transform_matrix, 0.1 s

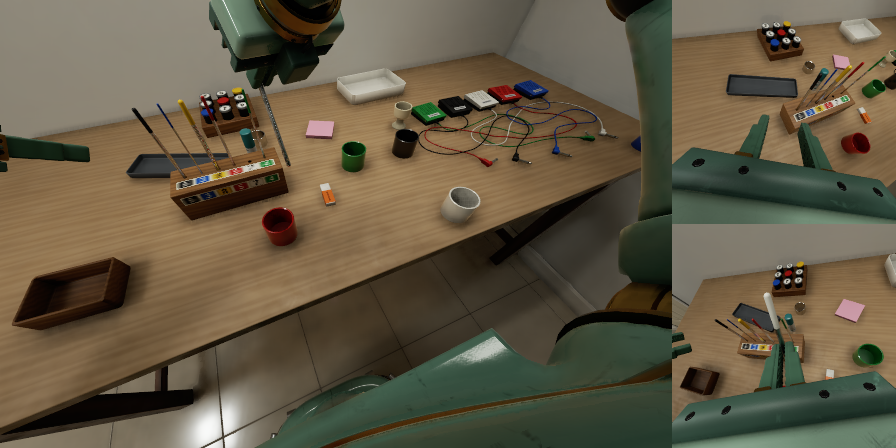R 558 -57 1060, 69 26 -67, 29 -95 -7, 6. L 577 218 1005, 60 -40 -69, -55 -84 0, 42. Base. Camera 214 -27 1190, 53 -21 -82, -37 -93 0
right matrix: 0.661 0.294 0.690 0.558 0.151 -0.953 0.262 -0.057 0.735 -0.069 -0.674 1.060; gripper: 0.006
left matrix: 0.580 -0.546 0.605 0.577 -0.375 -0.838 -0.397 0.218 0.723 0.004 -0.691 1.005; gripper: 0.042
base: 0.000 0.000 0.000

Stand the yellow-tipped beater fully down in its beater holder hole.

right matrix: 0.525 0.370 0.766 0.567 0.158 -0.927 0.339 -0.029 0.836 -0.057 -0.546 1.062; gripper: 0.000
left matrix: 0.598 -0.550 0.582 0.578 -0.391 -0.835 -0.387 0.232 0.699 0.004 -0.715 1.012
